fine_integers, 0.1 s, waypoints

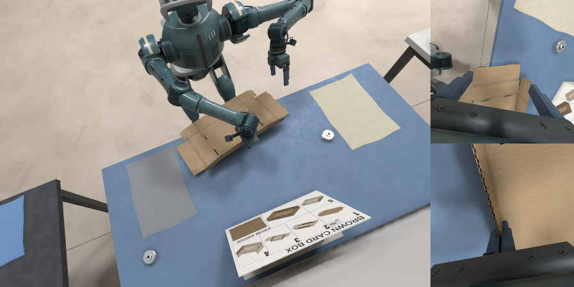R 551 10 824, -13 -2 -99, -98 -17 13, 2. L 366 282 921, 38 -2 -92, 92 -3 38, 110. Base. Camera 945 -193 1776, -43 7 -90, 40 91 -11
55133,991,82394,23212,-19587,-1248,204,36578,28220,92098,20393,19653,3825,10969,0,0,0

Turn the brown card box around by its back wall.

54838,-443,81785,21552,-21462,-1370,5,36574,28228,92097,20392,19655,3826,10969,-50,2,0
